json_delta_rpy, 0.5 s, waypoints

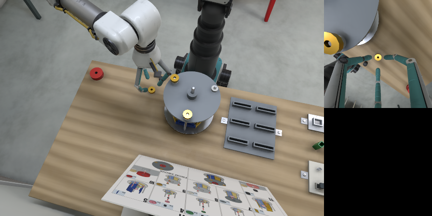R 426 -123 61, 0 0 -100, 27 -96 0, 44, tips 0 -29 199, 24 14 199, -25 14 199. Camera 782 75 738, -37 -17 -91, -35 94 -3

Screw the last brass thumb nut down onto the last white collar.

{"arm": {"position": {"x": 0.1, "y": -0.8, "z": -15.4}, "rotation": {"roll": 0.1, "pitch": -0.1, "yaw": 0.7}, "grip": 0.26, "thumb": {"thumb_x": 0.0, "thumb_y": 0.4, "thumb_z": -0.2}, "index": {"index_x": -0.3, "index_y": -0.1, "index_z": -0.1}, "middle": {"middle_x": 0.6, "middle_y": -0.3, "middle_z": -0.1}}}
